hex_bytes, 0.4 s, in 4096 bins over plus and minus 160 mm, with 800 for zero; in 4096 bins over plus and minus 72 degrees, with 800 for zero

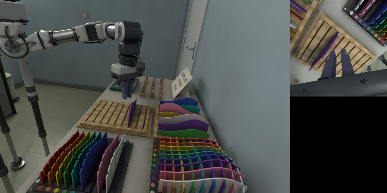R -45 260 549, 0 100 -1, -71 0 -71, 12. Base. Camera 397, 4 43 90, 100 -10 0

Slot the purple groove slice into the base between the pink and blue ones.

65F56F8CD7FE7F9C36E38800800800
